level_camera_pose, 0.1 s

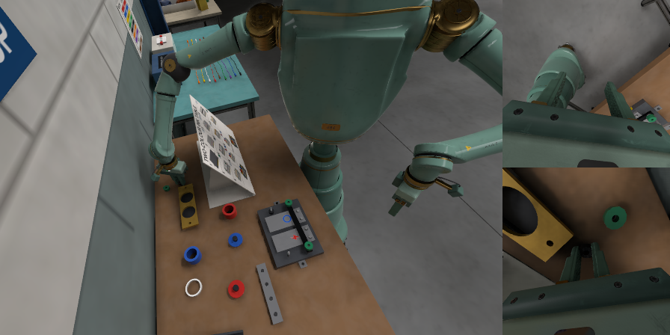R -390 792 620, 1 100 1, -97 0 24, 19. L 393 664 383, 0 100 1, -72 0 -69, 66. Base. Camera 806, -7 76 65, 100 10 0
R402698405501600501403500524019 L598666346500600501428500431066 B500500500

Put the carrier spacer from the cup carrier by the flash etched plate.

R403696405501600501403500524000
